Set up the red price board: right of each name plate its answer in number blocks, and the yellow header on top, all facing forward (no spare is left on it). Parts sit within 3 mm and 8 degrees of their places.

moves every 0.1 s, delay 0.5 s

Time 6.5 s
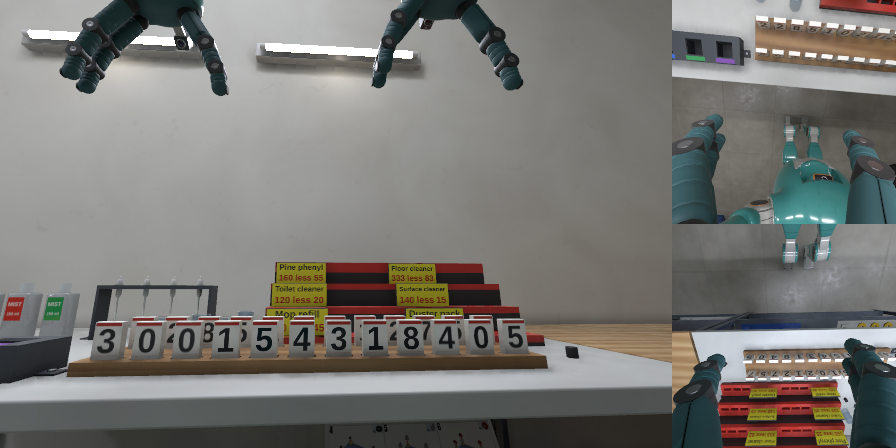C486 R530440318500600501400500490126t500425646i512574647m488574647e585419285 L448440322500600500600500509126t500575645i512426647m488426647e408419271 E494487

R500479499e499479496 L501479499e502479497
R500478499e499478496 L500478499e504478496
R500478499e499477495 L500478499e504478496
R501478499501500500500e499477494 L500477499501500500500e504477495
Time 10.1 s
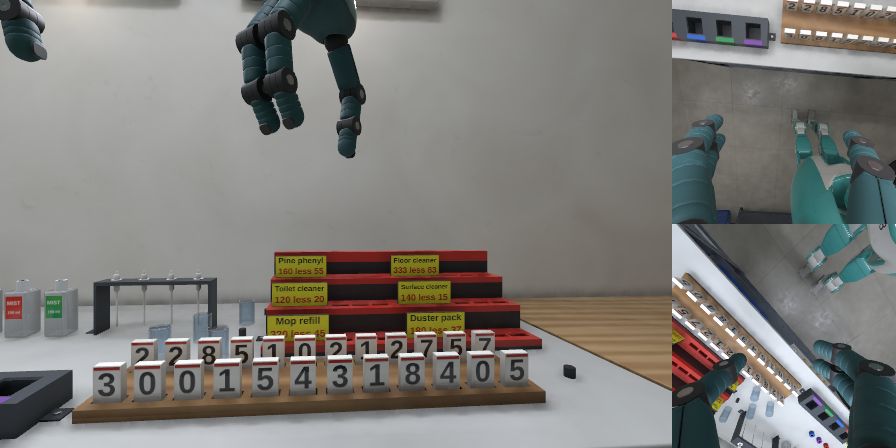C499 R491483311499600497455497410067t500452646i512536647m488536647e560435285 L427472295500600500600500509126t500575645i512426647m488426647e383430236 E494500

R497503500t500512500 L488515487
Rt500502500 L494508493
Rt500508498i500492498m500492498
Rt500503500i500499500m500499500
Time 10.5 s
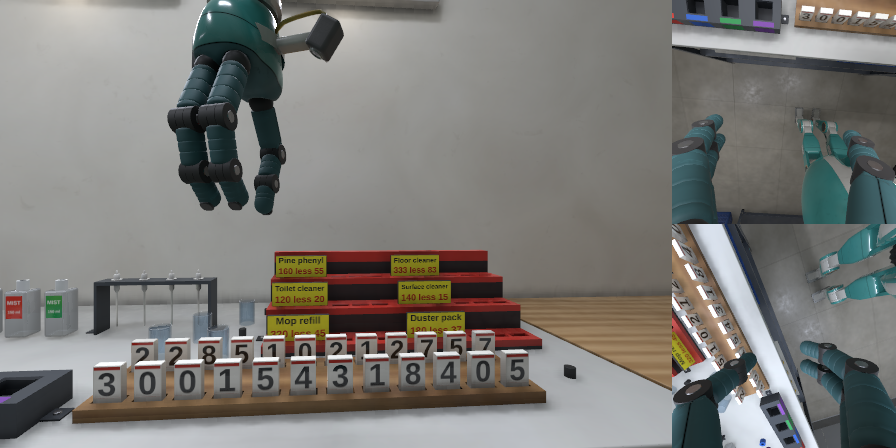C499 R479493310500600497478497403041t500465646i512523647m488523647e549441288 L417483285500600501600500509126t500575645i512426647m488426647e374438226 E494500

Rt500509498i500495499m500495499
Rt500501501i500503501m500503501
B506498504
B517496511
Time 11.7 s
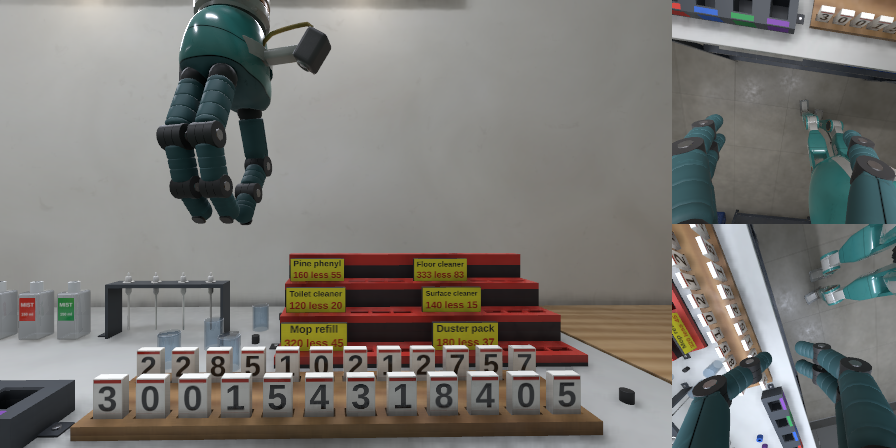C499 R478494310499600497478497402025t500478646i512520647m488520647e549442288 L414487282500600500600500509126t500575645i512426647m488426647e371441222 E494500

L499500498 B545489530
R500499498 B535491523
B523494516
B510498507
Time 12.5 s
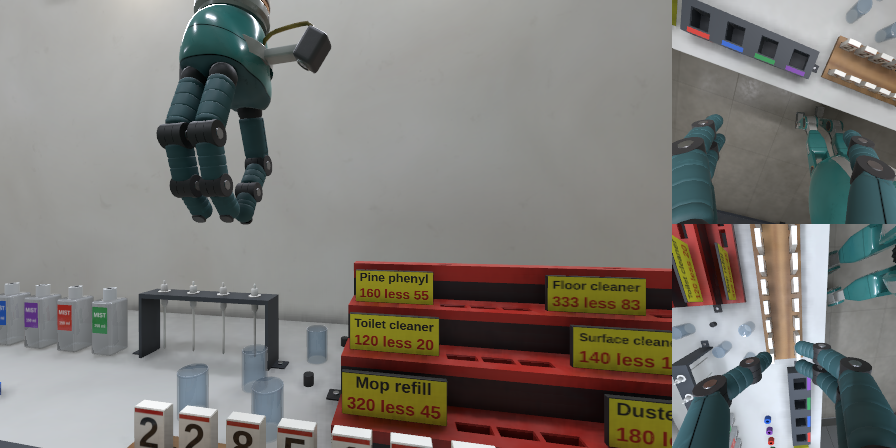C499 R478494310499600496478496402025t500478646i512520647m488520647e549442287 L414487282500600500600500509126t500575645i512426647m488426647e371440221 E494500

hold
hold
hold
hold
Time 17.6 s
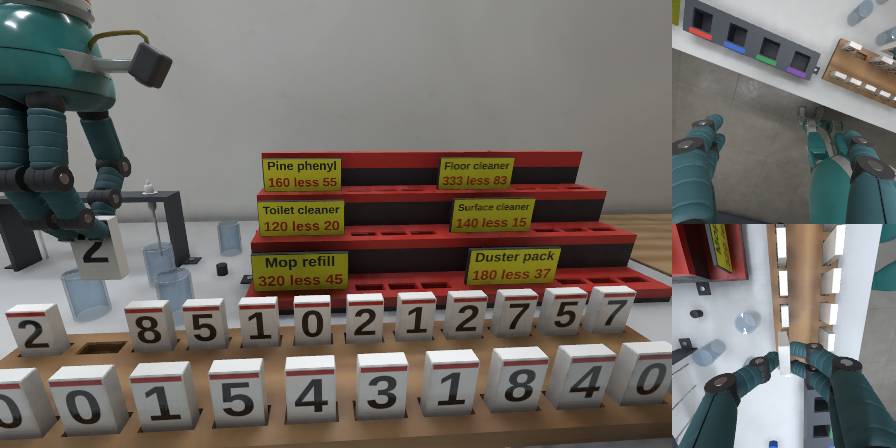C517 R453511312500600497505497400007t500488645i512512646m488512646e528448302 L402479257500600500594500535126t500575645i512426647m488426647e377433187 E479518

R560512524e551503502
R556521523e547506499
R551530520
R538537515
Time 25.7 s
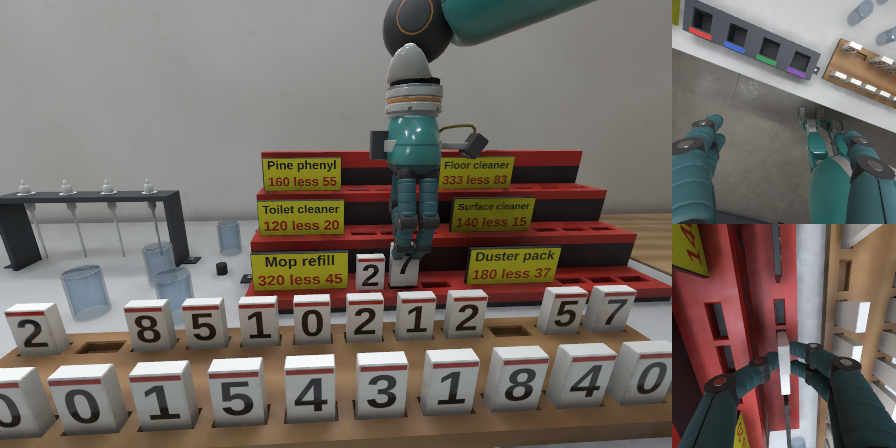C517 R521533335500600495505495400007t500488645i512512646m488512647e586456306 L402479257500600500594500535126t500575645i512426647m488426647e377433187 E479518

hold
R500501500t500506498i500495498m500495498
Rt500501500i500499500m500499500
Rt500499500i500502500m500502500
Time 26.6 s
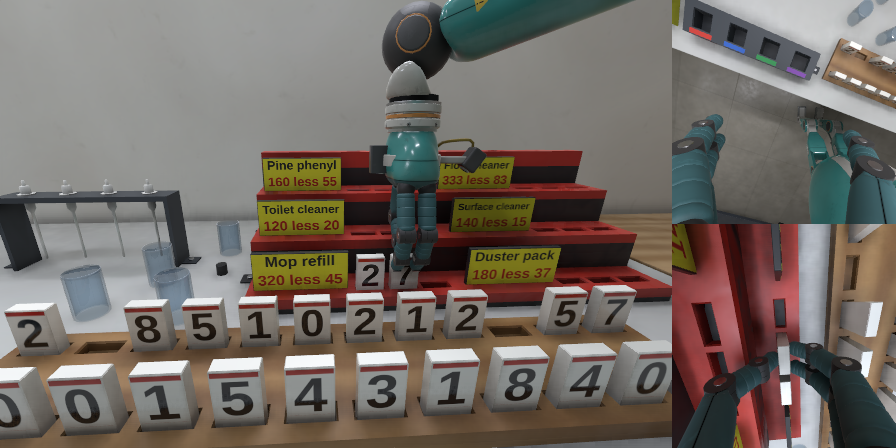C517 R521536335500600495505495400009t500487646i512513647m488513647e585457307 L402479257500600500594500535126t500575645i512426647m488426647e377433187 E479518

R485460483
R474461470e488477498
R464471459500499499500
R459483454
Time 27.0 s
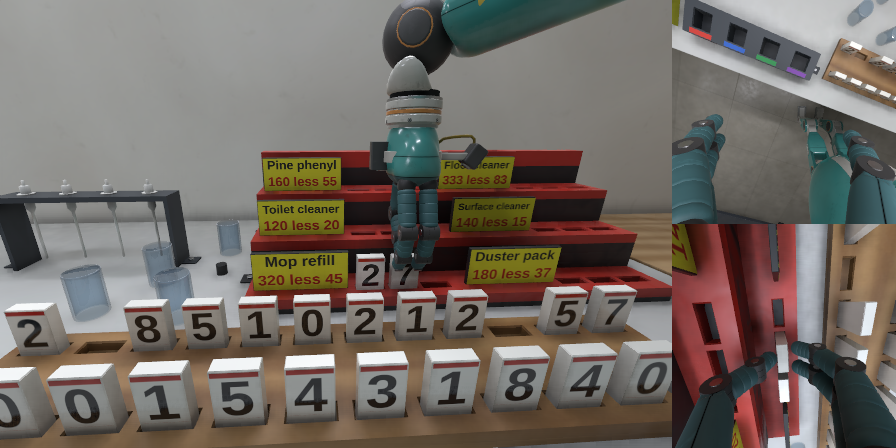C517 R521533334500600495505495400020t500481646i512518647m488518647e586455306 L402479257500600500594500535126t500575645i512426647m488426647e377433187 E479518

R458494451
R458499451
R459508451500500500500
R461516455
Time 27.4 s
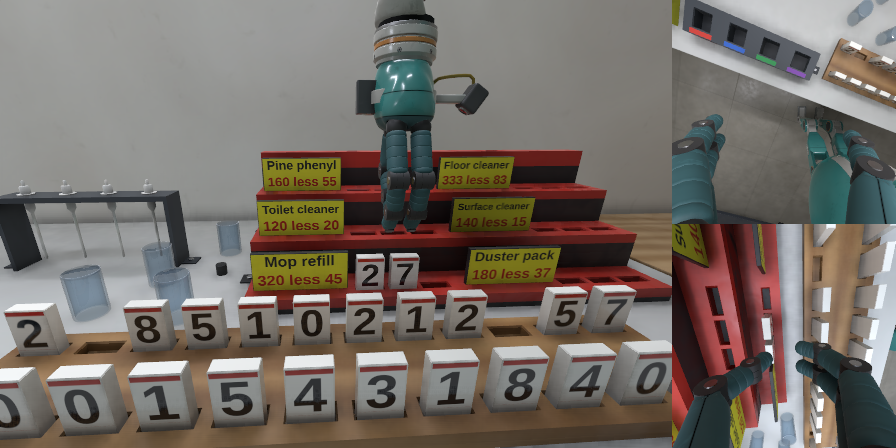C517 R513517325500600496505496400025t500479646i512520647m488521647e581447305 L402479257499600500594500535126t500575645i512426647m488426647e377433187 E479518

R470527465e462507502
R481534477500500501500
R491531488
R497523496
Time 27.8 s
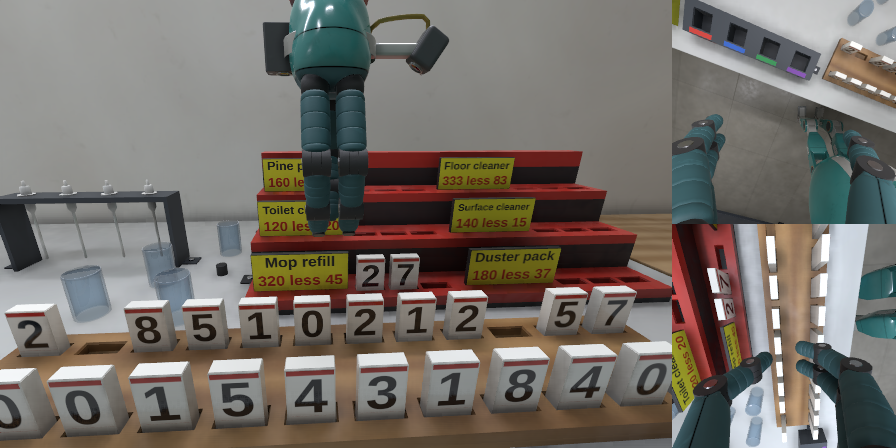C517 R494515304501600496506496400025t500479646i512521647m488521647e565445308 L402479257500600500594500535126t500575645i512426647m488426647e377433187 E479518

R500512499
R501505500
hold
hold
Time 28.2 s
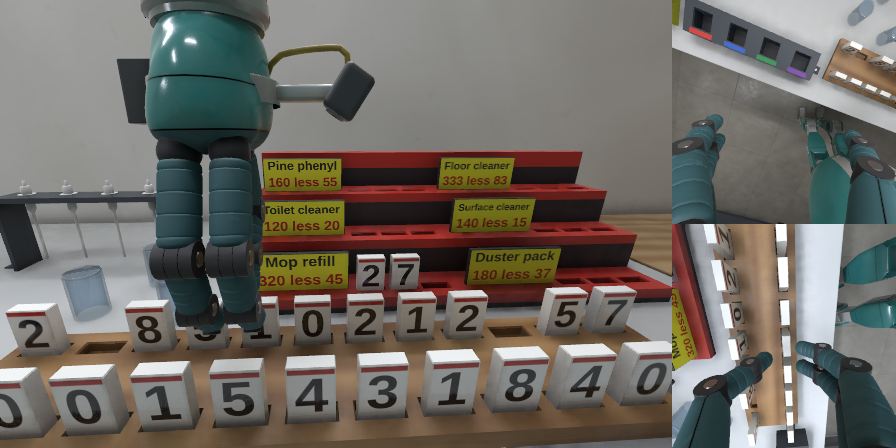C517 R483527290501600496506496400025t500479646i512521647m488521647e552450309 L402479257500600500594500535126t500575645i512426647m488426647e377433187 E479518

hold
R500507501t500505500i500495500m500494500
R500513502501500500500
R500512502t500505500i500495500m500494500
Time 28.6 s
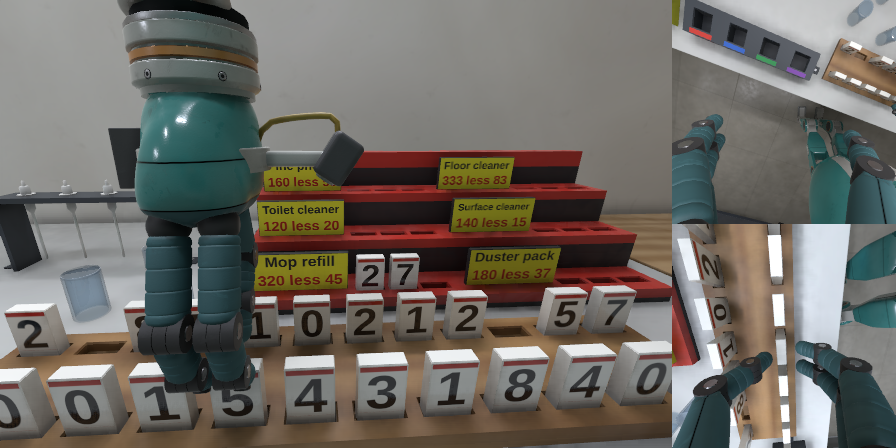C517 R483532290501600496506496400025t500479646i512521647m488521647e551451309 L402479257500600500594500535126t500575645i512426647m488426647e377433187 E479518

R500508501t500505500i500494500m500494500
R500505500t500505500i500495500m500494500
Rt500505500i500494500m500494500
Rt500501499i500499499m500498499
R500498500t500506497i500495498m500495497
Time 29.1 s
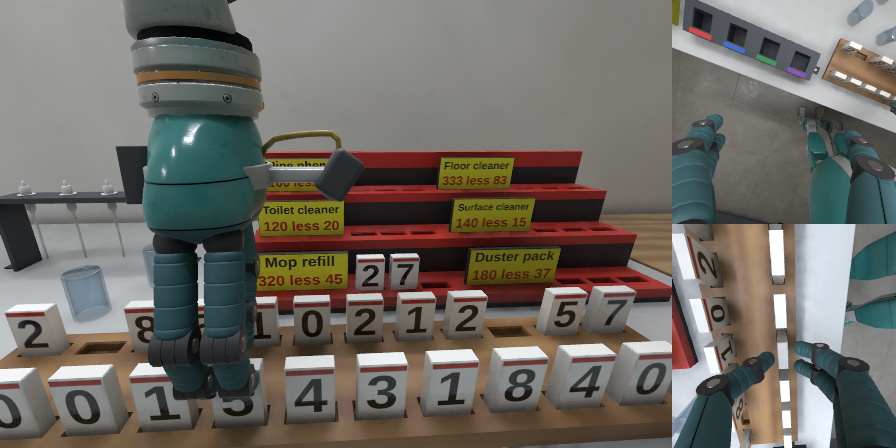C517 R483535290501600497506497400016t500483646i512517647m488516647e551454309 L402479257500600500594500535126t500575645i512426647m488426647e377433187 E479518

R501488500t500511495i500492496m500492496
R502476502t500514494i500490496m500490496
R509464510
R519457519
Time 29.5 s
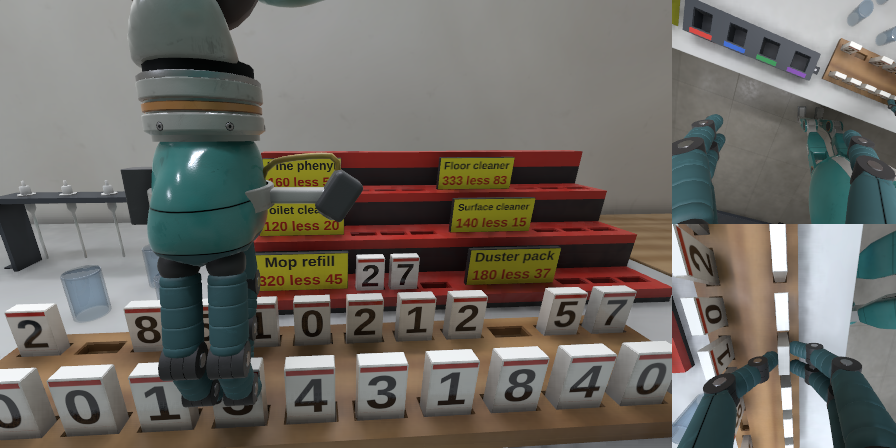C517 R483537291500600497506497400009t500486646i512513647m488512648e550454310 L402479257500600500594500535126t500575645i512426647m488426647e377433187 E479518

R531462529
R540473537
R545484542
R546491543e544498491
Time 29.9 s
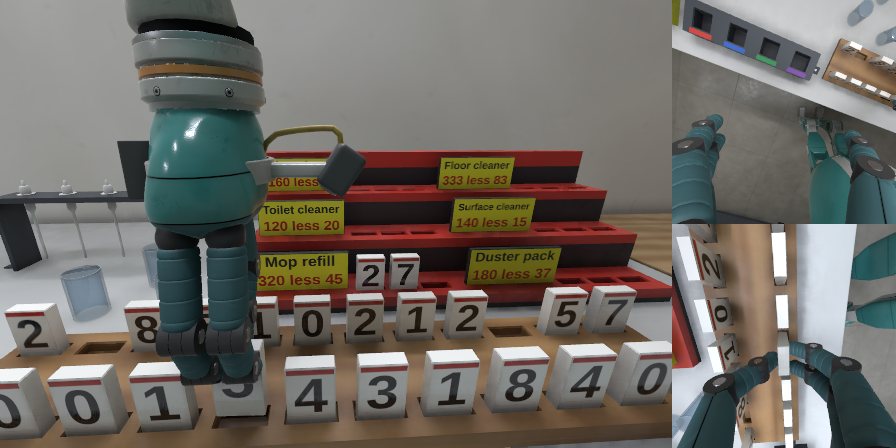C517 R483530291500600497506497400007t500487645i512512646m488511647e554449309 L402479257500600500594500535126t500575645i512426647m488426647e377433187 E479518

R546496544e539500490
R546500544500501499500e535504491
R546508542e529509493
R543515540500500500500e525510493
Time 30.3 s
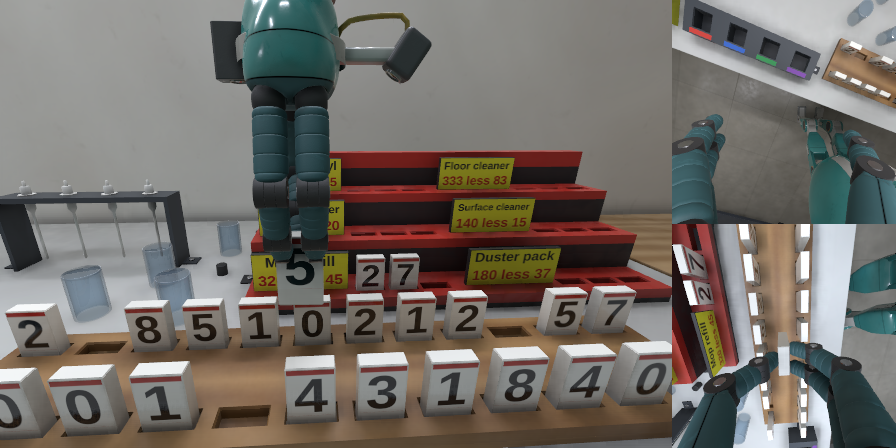C517 R498515305500600497506497400007t500487645i512512646m488511647e574445306 L402479257500600500594500535126t500575645i512426647m488426647e377433187 E479518

R534524531
R523532520
R511529510
R504522504
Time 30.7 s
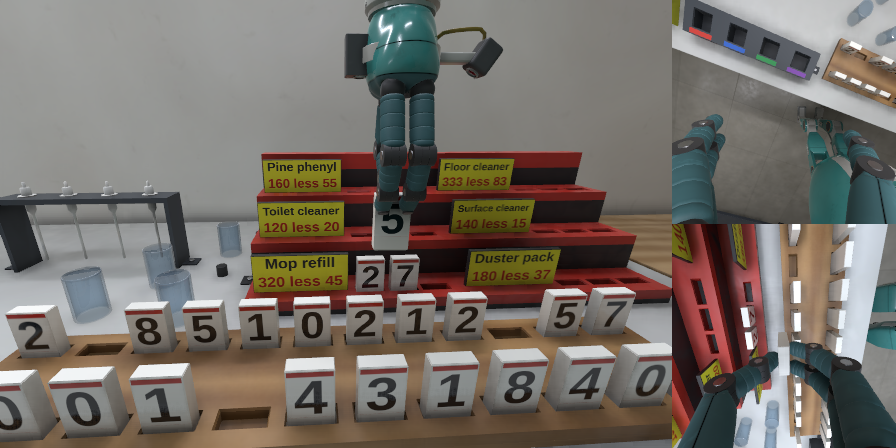C517 R518514323500600496505496400007t500487645i512512646m488511647e589446303 L402480257500600500594500535126t500575645i512426647m488426647e377433188 E479518

R500512501
R500505500
hold
hold
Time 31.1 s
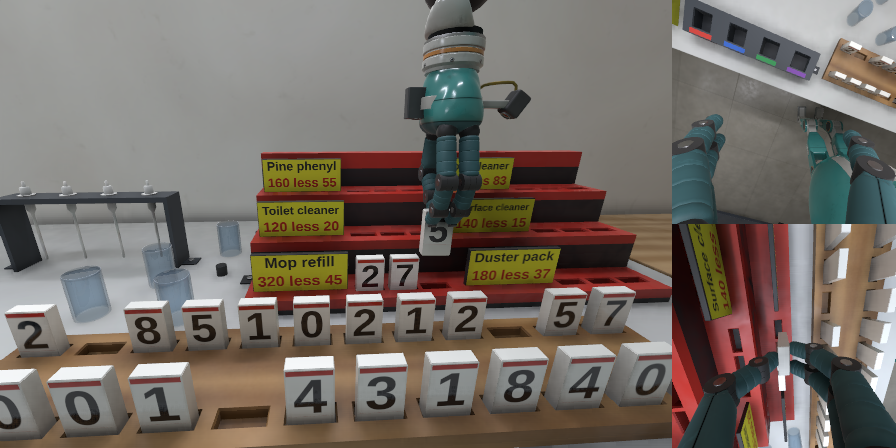C517 R531525335500600496505496400007t500488645i512512646m488511647e595452302 L402480257500600500594500535126t500575645i512426647m488426647e377433187 E479518

hold
R499503499500499500500
R499507498501497500500
R500508498
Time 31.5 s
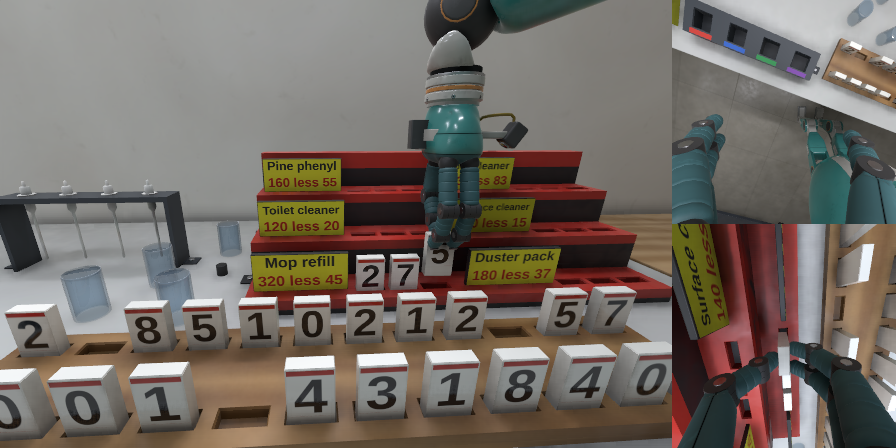C517 R532530336500600496505496400007t500488645i512512646m488511647e594453302 L402479257500600500594500535126t500575645i512426647m488426647e377433187 E479518

R501508499
R500508500
R500508500
R500507500
R500507500
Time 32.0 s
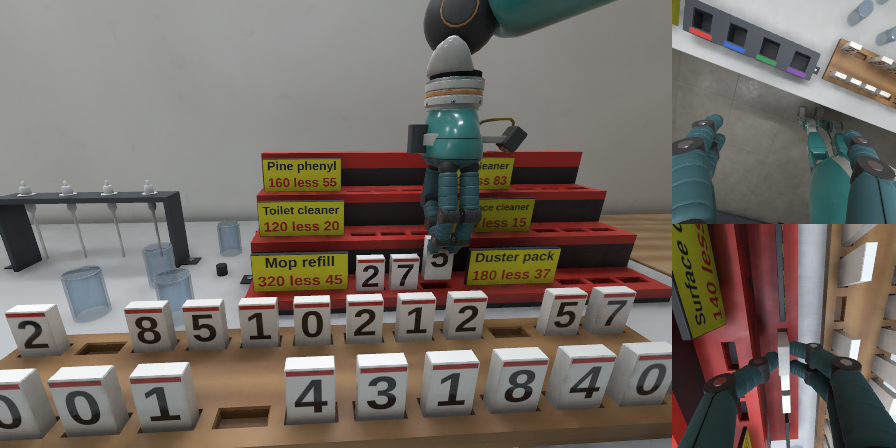C517 R532532335500600497508497400007t500488645i512512646m488511647e594454302 L402480257500600500594500535126t500575645i512426647m488426647e377433187 E479518

hold
hold
R500500500
hold
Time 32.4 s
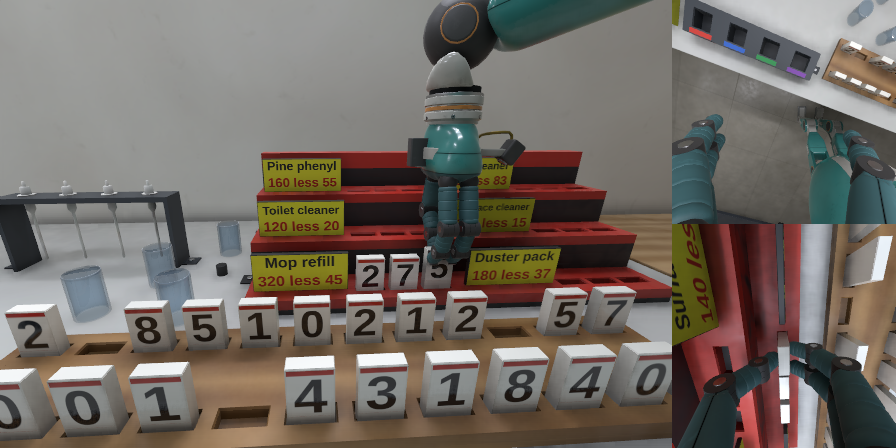C517 R532535335500600497508497400007t500488645i512512646m488511647e594456303 L402480257500600500594500535126t500575645i512426647m488426647e377433187 E479518

Rt500509496i500493497m500492497
R500501500t500503499i500498499m500497499
Rt500499500i500501500m500501500
R500501499t500498500i500502500m500502500
R500500499t500497500i500503500m500503500
R500497499t500496500i500504500m500504500
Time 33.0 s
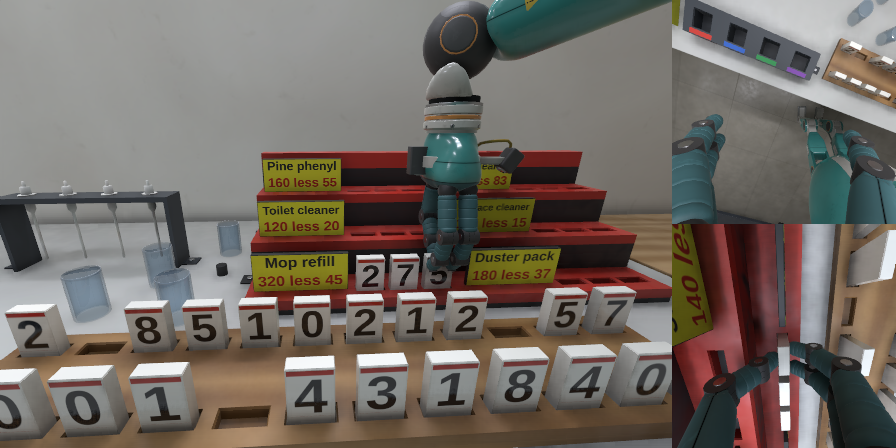C517 R532536335500600497508497400007t500487645i512512646m488511647e594456303 L402480257500600500594500535126t500575645i512426647m488426647e377433187 E479518

R500490499t500494500i500506500m500507500
R499478498
R495468496
R481466487
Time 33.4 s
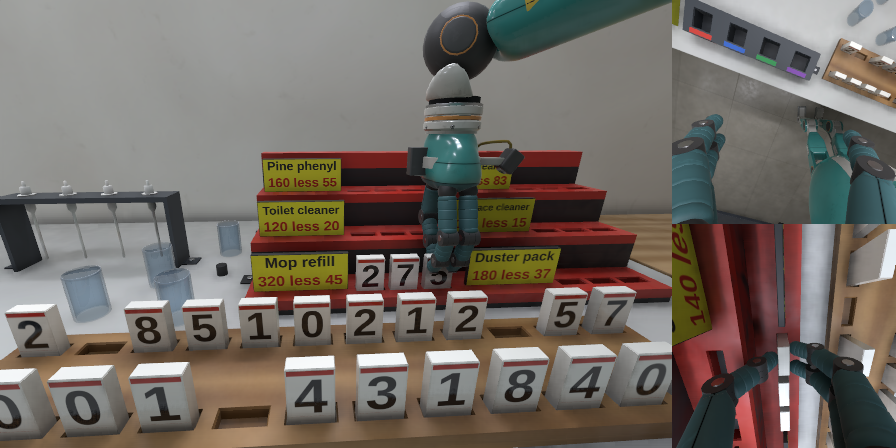C517 R532537335500600497508497400012t500485645i512514647m488513647e594456303 L402480257500600500594500535126t500575645i512426647m488426647e377433187 E479518

R467472477t500499500i500501500e480485505
R455484468499501499500e471488509
R450496464e463495512
R448502462e459498512
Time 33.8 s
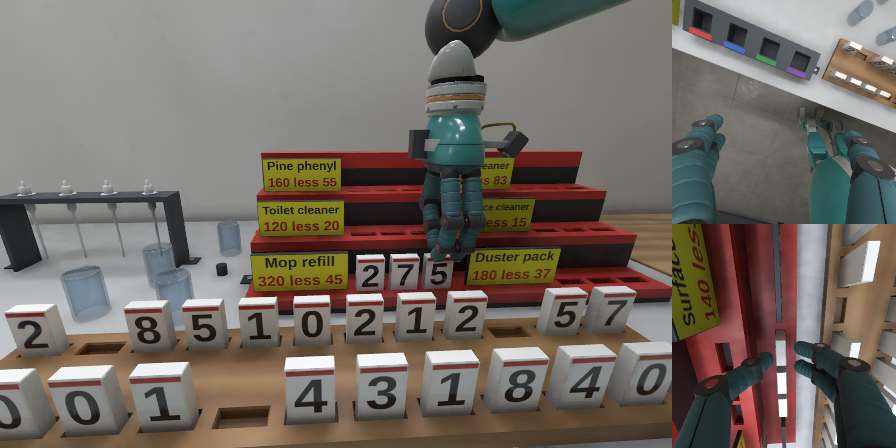C517 R531528334500600498508498400023t500479645i512520647m488520647e595453302 L402479257500600500594500535126t500575645i512426647m488426647e377433187 E479518

R448503462e456498510
R448503462e453499507
R449502462499501501500
R449503463
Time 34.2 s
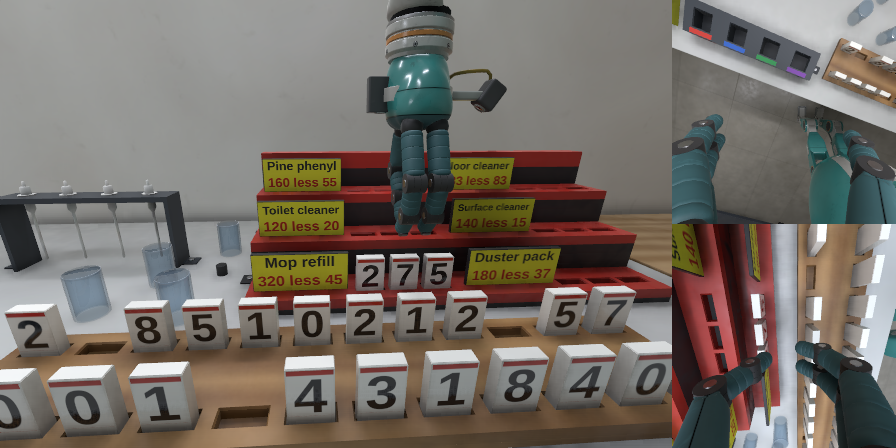C517 R513520321501600497507497400025t500478646i512520647m488520647e584448305 L402479257500600500594500535126t500575645i512426647m488426647e377433187 E479518

R451508464
R457513468500501500500
R466517475
R481519485
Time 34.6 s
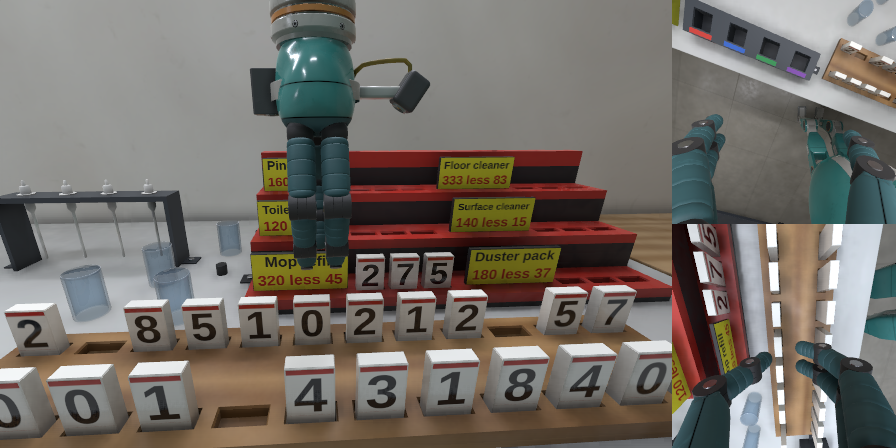C517 R491522305501600497506497400025t500478646i512521647m488520647e563448308 L402479257499600500594500535126t500575645i512426647m488426647e377433187 E479518

R493519494
R499512499
R500505500
hold
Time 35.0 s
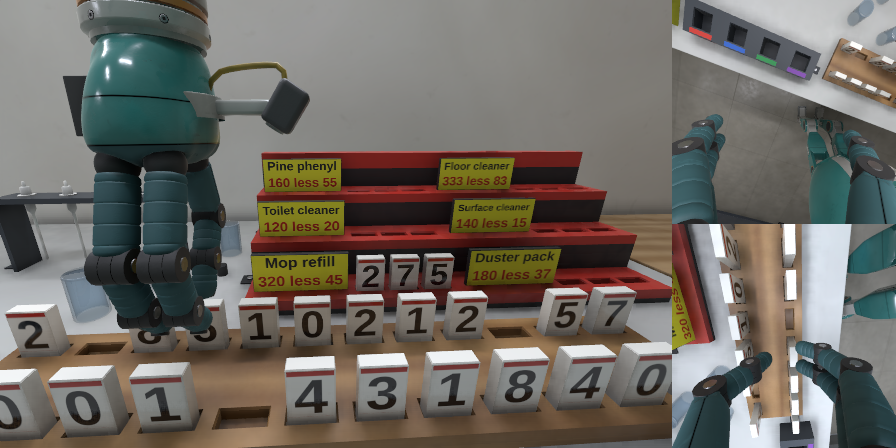C517 R472527291501600496505496400025t500478646i512521647m488520647e542451307 L402480257500600500594500535126t500575645i512426647m488426647e377433187 E479518

hold
hold
R501506500500499501500t500505500i500495500m500495500
R501511500
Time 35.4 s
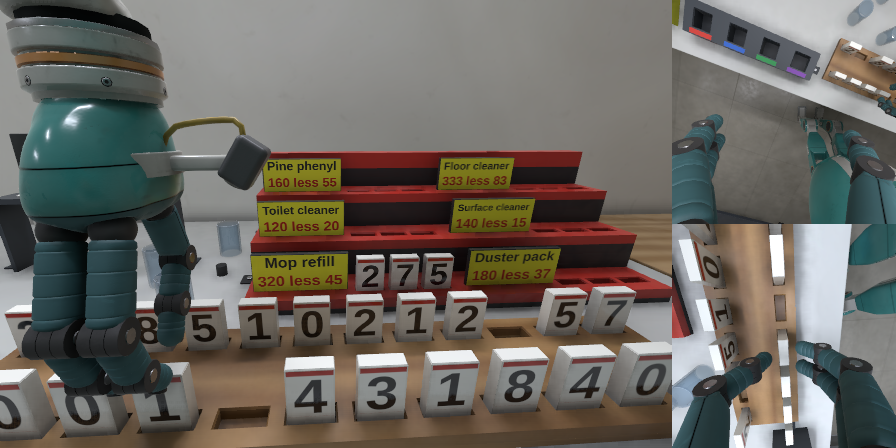C517 R470532290501600496505496400025t500478646i512521647m488520647e539454307 L402480257499600500594500535126t500575645i512426647m488426647e377433187 E479518

R500511500t500505500i500495500m500495500
R500508500t500505500i500495500m500494500
R500505500501500500500t500505500i500495500m500494500
Rt500505500i500495500m500494500
Rt500501500i500498500m500499500
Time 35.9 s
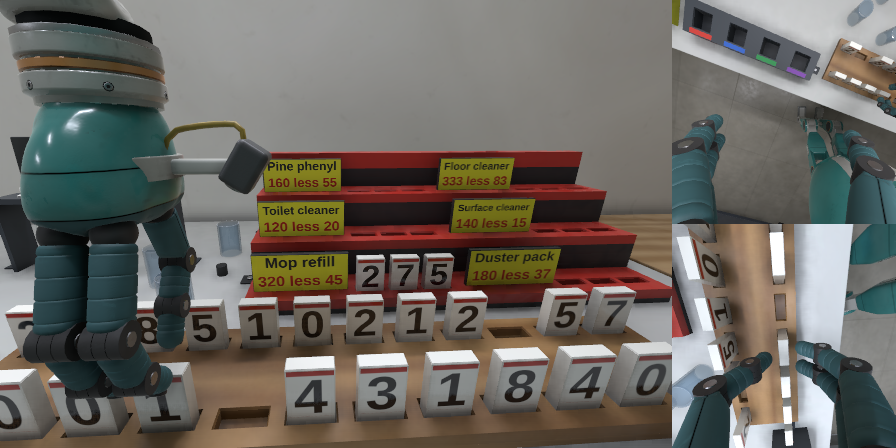C517 R470534290500600496506496400020t500481646i512518647m488518647e540456308 L402480257500600500594500535126t500575645i512426647m488426647e377433187 E479518

R500497500t500505498i500497498m500496498
R500488501t500510495i500493496m500492496
R502477503t500514494i500490496m500489496
R509468515t500513494m500490496e515480500
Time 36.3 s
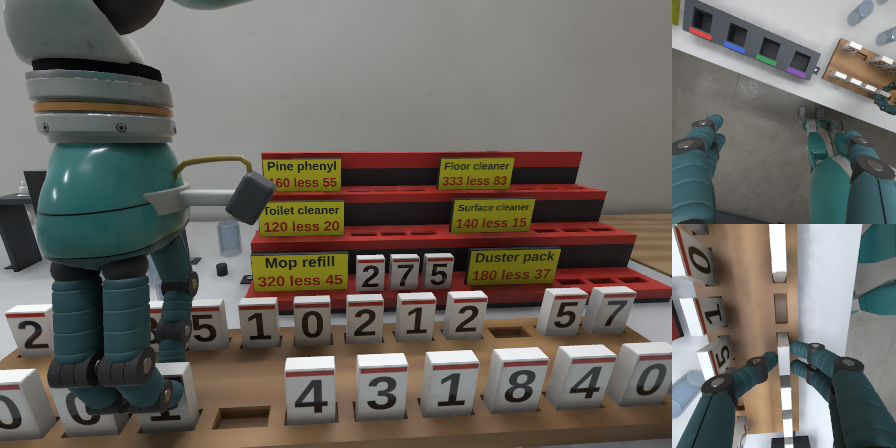C517 R470537290500600497506497400010t500486646i512513647m488512647e539457308 L402480257500600500594500535126t500575645i512426647m488426647e377433187 E479518

R518465529
R527472542
R531481550
R533485553
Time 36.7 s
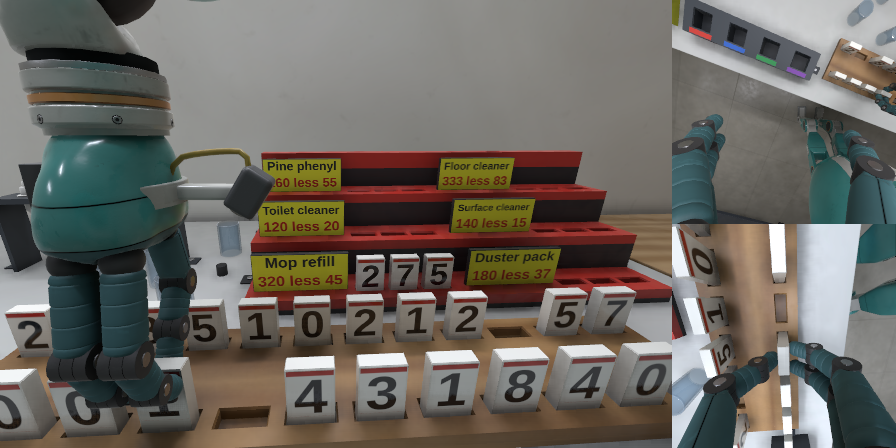C517 R470533290500600497506497400007t500487645i512512646m488511647e541454308 L402480257500600500594500535126t500575645i512426647m488426647e377433187 E479518

R534485553
R534485552
R533486552
R533486552
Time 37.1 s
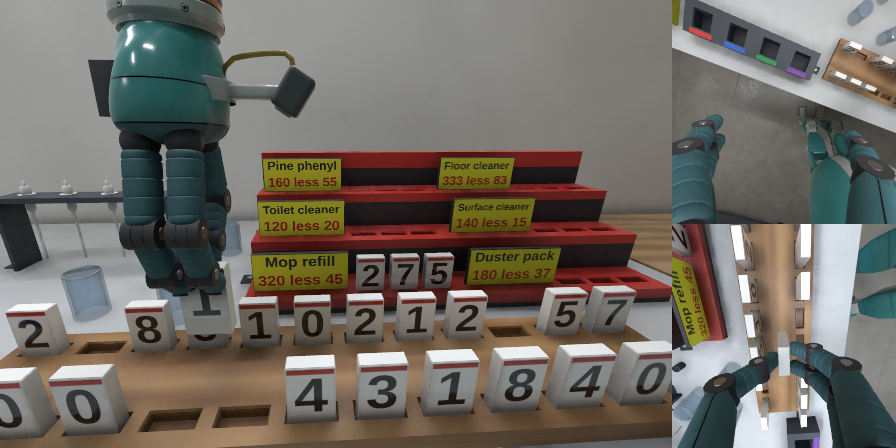C517 R479520304500600497506497400007t500488645i512512646m488511647e554448309 L402479257500600500594500535126t500575645i512426647m488426647e377433187 E479518

R532487550500500499500
R528497543
R522508534
R512516520
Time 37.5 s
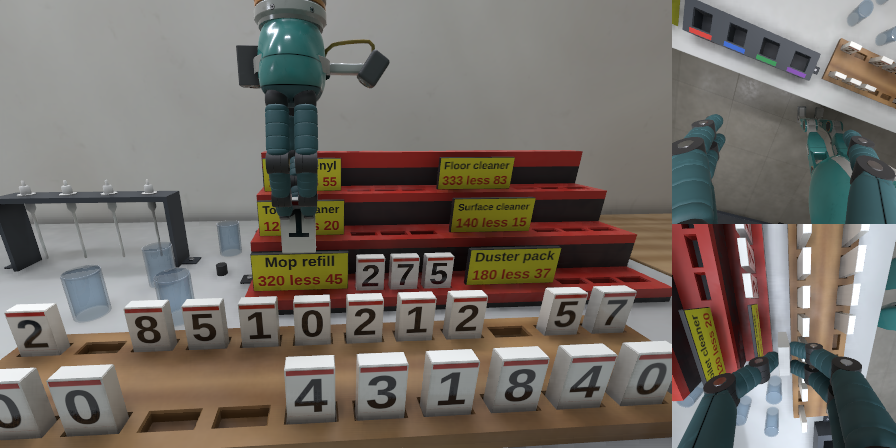C517 R494514327500600497506497400007t500488645i512512646m488511647e566448308 L402479257500600500594500535126t500575645i512426647m488426647e377433187 E479518

R504517507
R500512501
R500505500
hold
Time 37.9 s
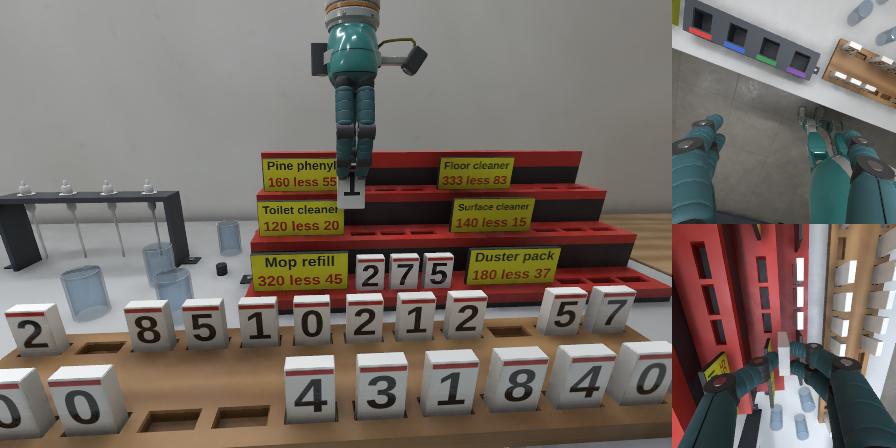C517 R507511347500600496506496400007t500488645i512512646m488511647e569451309 L402479257500600500594500535126t500575645i512426647m488426647e377433187 E479518

hold
hold
R501504498499500501500
R501509497499499502500
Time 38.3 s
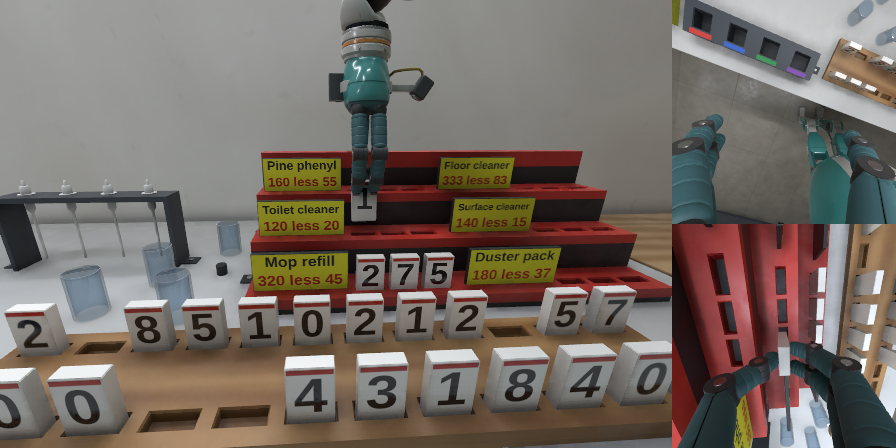C517 R509516350500600496506496400007t500488645i512512646m488511647e569453309 L402479257500600500594500535126t500575645i512426647m488426647e377433187 E479518

R501510498
R501508500e500500500
R500508500
R499508500
R500509500
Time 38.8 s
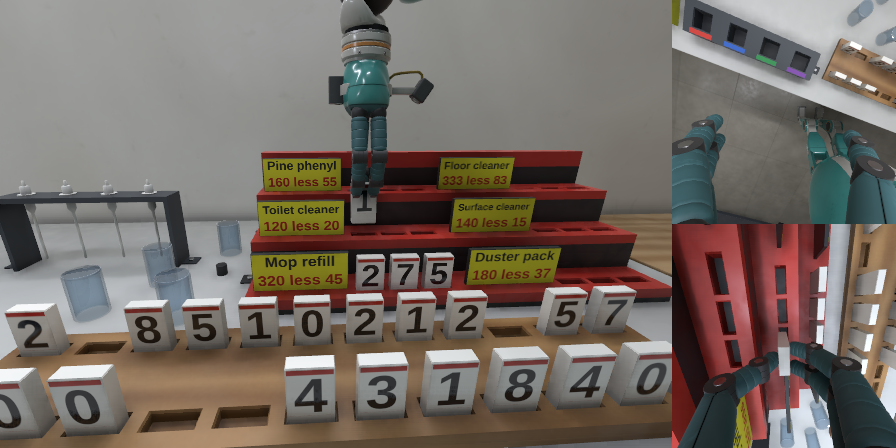C517 R510518350500600496506496400007t500488645i512512646m488511647e571454309 L402479257500600500594500535126t500575645i512426647m488426647e377433187 E479518

R500507500
R500504500
hold
hold
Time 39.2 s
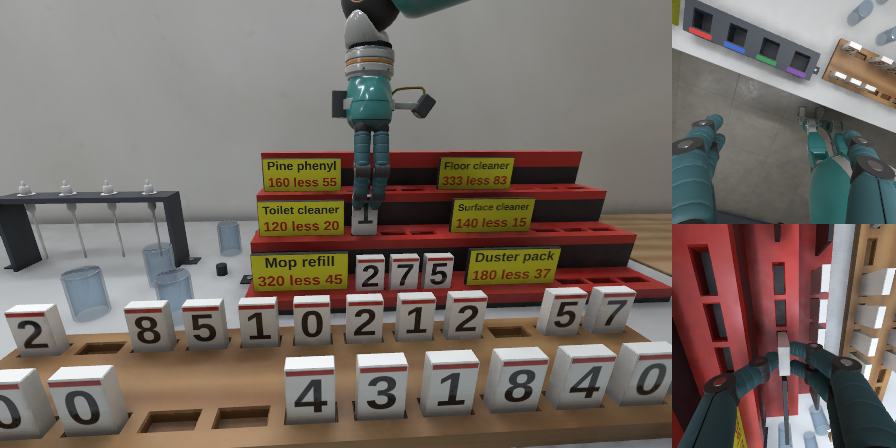C517 R510522349499600496507496400007t500488645i512512646m488511647e571455309 L402479257500600500594500535126t500575645i512426647m488426647e377433187 E479518

R500501500t500509496i500493497m500492496
Rt500503499i500498499m500497499
R500501499t500499500i500501500m500501500
Rt500498500i500502500m500502500
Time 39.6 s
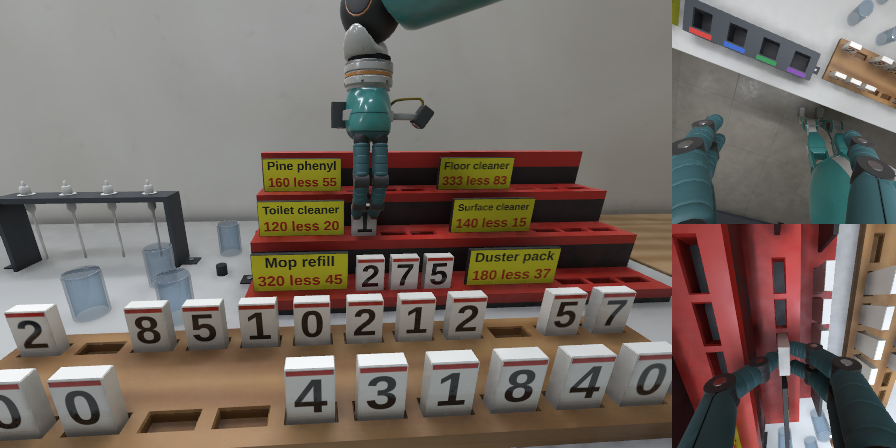C517 R510524350499600496507496400007t500488645i512512646m488511647e571456310 L402479257500600500594500535126t500575645i512426647m488426647e377433187 E479518

R500497498t500497500i500503500m500503500
R499491498t500496500i500504500m500504500
R495481494t500494500i500506500m500507500
R489474487t500495500
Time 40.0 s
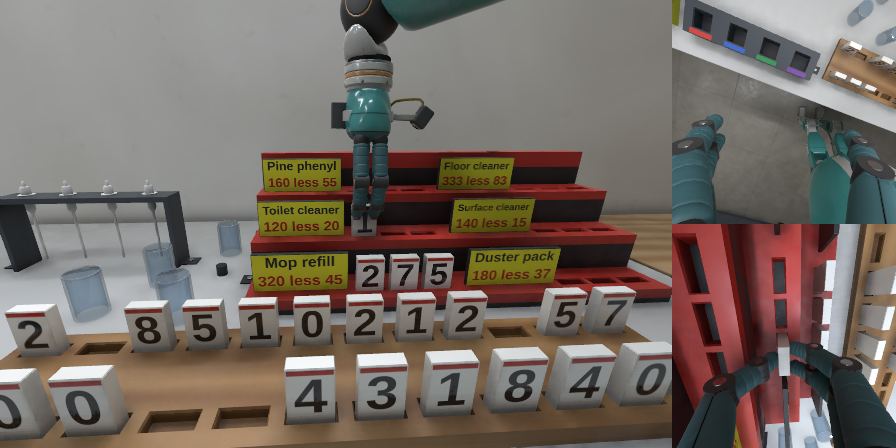C517 R510524349499600496507496400009t500487645i512513646m488512647e571456310 L402480257500600500594500535126t500575645i512426647m488426647e377433187 E479518

R476477473
R464485459
R458492452
R458496451
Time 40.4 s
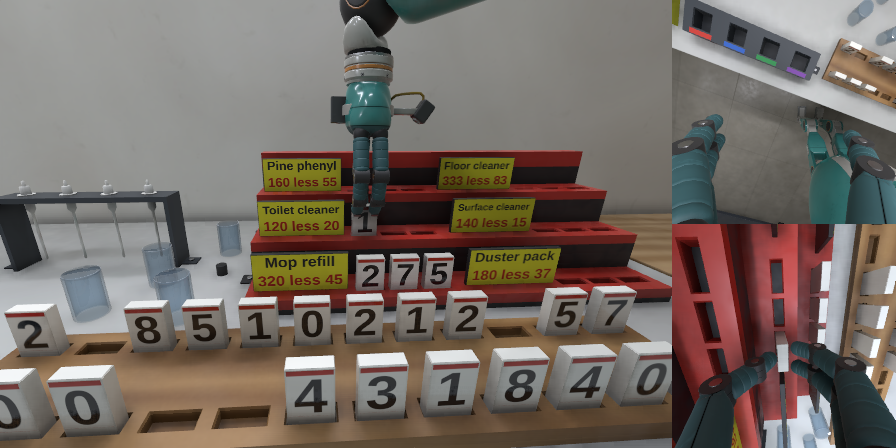C517 R509520348499600496507496400018t500482645i512517646m488517647e571454309 L402479257500600500594500535126t500575645i512426647m488426647e377433187 E479518

R458499450
R458500450500500500500e465492497
R458503450500500499500
R458507451
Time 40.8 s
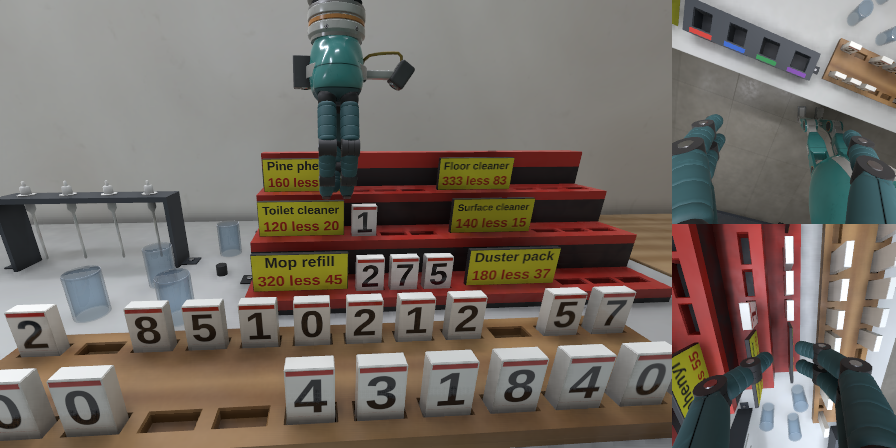C517 R495513332499600496507496400024t500479645i512520646m488520647e565449309 L402480257500600500594500535126t500575645i512426647m488426647e377433187 E479518

R459514452
R462520456500501500500
R470527465
R480532475
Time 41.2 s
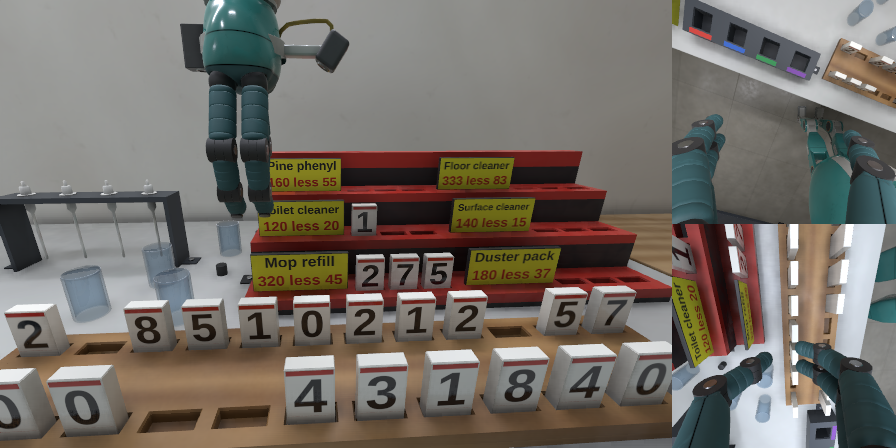C517 R477513311500600497507497400024t500479645i512520646m488521647e550446308 L402479257499600500594500535126t500575645i512426647m488426647e377433187 E479518

R490530487
R496522496
R499512500
R500505500
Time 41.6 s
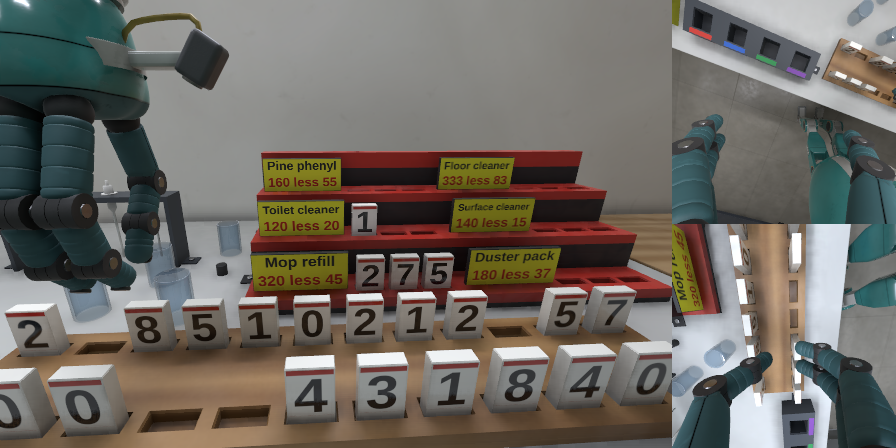C517 R461522292501600497506497400024t500479645i512520646m488521647e533449304 L402479257499600500594500535126t500575645i512426647m488426647e377433187 E479518

R501501500
hold
hold
hold
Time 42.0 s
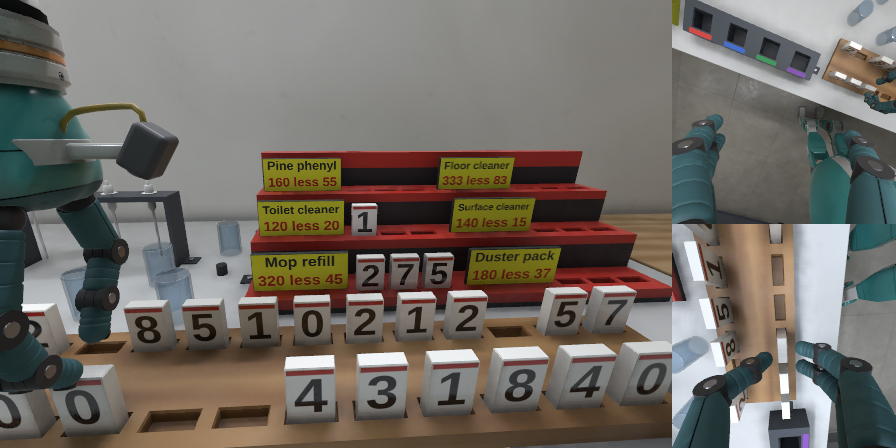C517 R458531289501600496506496400024t500479645i512520646m488521647e528455304 L402479257500600500594500535126t500575645i512426647m488426647e377433187 E479518

R500506501t500505500i500495500m500495500
R500512501
R500512501t500505500m500495500
R500508500t500505500i500495500m500494500
R500505499t500505500i500495500m500494500
